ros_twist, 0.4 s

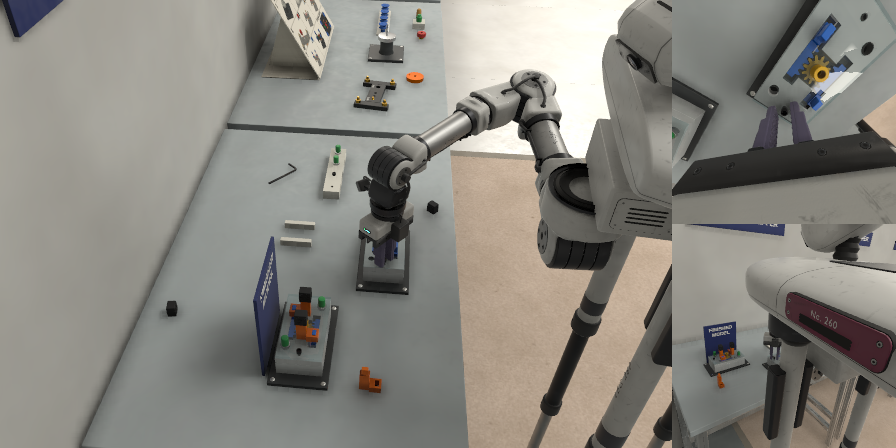R 566 -84 68, 0 0 -100, -55 -84 0, 18. Base. Camera 474 860 952, 15 -75 -64, -98 -20 0

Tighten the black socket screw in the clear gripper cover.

twist: {linear: {x: 0.000, y: 0.000, z: 0.000}, angular: {x: 0.02, y: 0.02, z: 2.08}}
gripper: {position: 0.018}
cmd_vel: {linear: {x: 0.000, y: 0.000}, angular: {z: 0.000}}
